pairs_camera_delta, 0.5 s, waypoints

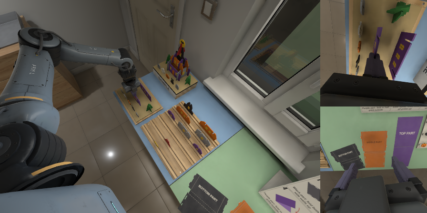R 415 448 426, 0 45 89, 68 66 -33, 94. L -169 -84 878, 0 46 89, 83 -49 26, 3. Base. Head 47 63. Camera 837, 0 -46 -89

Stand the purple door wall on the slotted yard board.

R: position x=+0 y=+0 z=+0 | L: position x=+0 y=+3 z=+7 rotation rx=+0.2 ry=+0.1 rz=+0.0 grip=-3 | base forward=+0 left=+0 turn_left=+0.0 | head pan=-0.1 tilt=+0.0
